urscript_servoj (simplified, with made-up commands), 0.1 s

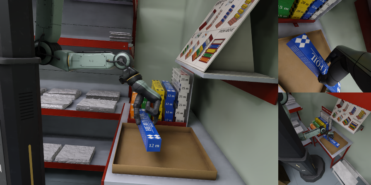R joints 62 -14 109 -10 -59 -26, 230 -372 901, -37 -23 -90, 73 -68 -12, 24, tips 20 25 149, 19 85 150, 8 53 78, -13 50 70. Torso joints 827. Base. Camera -382 -790 1210, 77 59 -25, 62 -78 7
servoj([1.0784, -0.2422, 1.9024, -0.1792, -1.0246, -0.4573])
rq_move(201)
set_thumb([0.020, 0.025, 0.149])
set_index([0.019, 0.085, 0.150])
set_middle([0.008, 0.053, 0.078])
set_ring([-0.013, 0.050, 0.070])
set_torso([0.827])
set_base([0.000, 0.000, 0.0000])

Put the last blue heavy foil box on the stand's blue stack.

servoj([1.0768, -0.2630, 2.0185, -0.0250, -1.1114, -0.7340])
rq_move(233)
set_thumb([0.021, 0.042, 0.146])
set_index([0.021, 0.069, 0.147])
set_middle([0.008, 0.053, 0.077])
set_ring([-0.013, 0.051, 0.068])
set_base([0.000, 0.000, -0.0003])
